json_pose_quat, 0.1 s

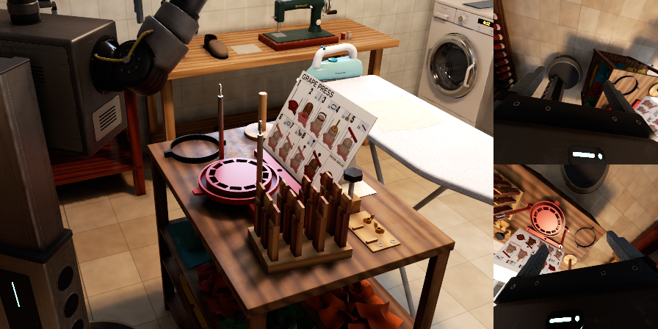R 340 -183 1321, 0 0 -100, 0 100 0, 110. L 451 309 1219, 0 0 -100, 65 -76 0, 110. Base. Camera -911 -815 1681, 83 26 -50, 30 -95 1
{"right": {"position": [0.340, -0.183, 1.321], "rotation": [0.000, 0.000, 1.000, 0.001], "gripper": 0.110}, "left": {"position": [0.451, 0.309, 1.219], "rotation": [0.000, 0.939, 0.344, -0.001], "gripper": 0.110}, "base": [0.000, 0.000, 0.000]}

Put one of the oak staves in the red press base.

{"right": {"position": [0.340, -0.184, 1.321]}, "left": {"position": [0.451, 0.308, 1.219]}, "base": [-0.002, 0.000, -0.115]}
